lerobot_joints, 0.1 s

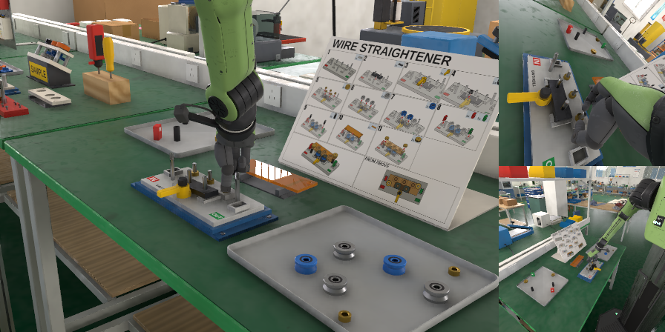R joints -52 46 81 5 52, 132 -461 38, -3 2 -100, 99 -13 -3, 12, tips 18 28 107, 18 66 108, 6 44 69, -10 40 62. Torso joints 911. Base. Camera -775 -412 423, 93 -9 -35, -9 -100 1
{"j1.pos": -51.8, "j2.pos": 46.0, "j3.pos": 80.8, "j4.pos": 4.6, "j5.pos": 52.4, "grip.pos": 13, "thumb_x.pos": 18.1, "thumb_y.pos": 28.0, "thumb_z.pos": 107.1, "index_x.pos": 17.9, "index_y.pos": 65.5, "index_z.pos": 108.4, "middle_x.pos": 6.5, "middle_y.pos": 44.5, "middle_z.pos": 68.8, "ring_x.pos": -9.9, "ring_y.pos": 40.3, "ring_z.pos": 62.5, "t1.pos": 910.9, "forward.pos": 0.0, "left.pos": 0.0, "turn_left.pos": 0.0}

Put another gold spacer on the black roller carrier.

{"j1.pos": -55.7, "j2.pos": 51.4, "j3.pos": 85.0, "j4.pos": 3.0, "j5.pos": 57.4, "grip.pos": 12, "thumb_x.pos": 17.1, "thumb_y.pos": 28.9, "thumb_z.pos": 106.2, "index_x.pos": 17.9, "index_y.pos": 65.6, "index_z.pos": 108.3, "middle_x.pos": 6.5, "middle_y.pos": 44.1, "middle_z.pos": 73.1, "ring_x.pos": -9.9, "ring_y.pos": 40.4, "ring_z.pos": 64.8, "t1.pos": 911.0, "forward.pos": 0.0, "left.pos": 0.0, "turn_left.pos": 0.0}
